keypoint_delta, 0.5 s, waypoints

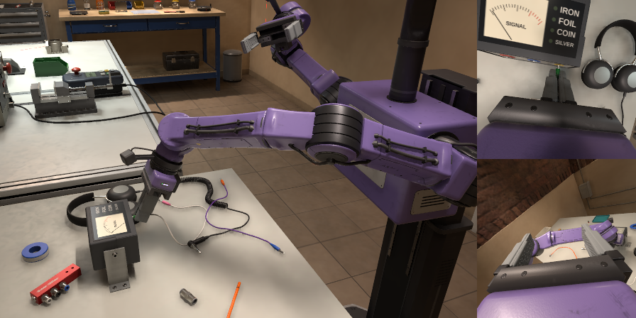R 65 164 915, -37 7 -93, -87 33 37, 94. L -210 531 776, -42 89 -16, -36 0 93, 6. Base. Camera 610, 1 45 90, 100 -2 0

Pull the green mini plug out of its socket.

R502499500500501501500500501 L522499509504501493500501505 B500500500
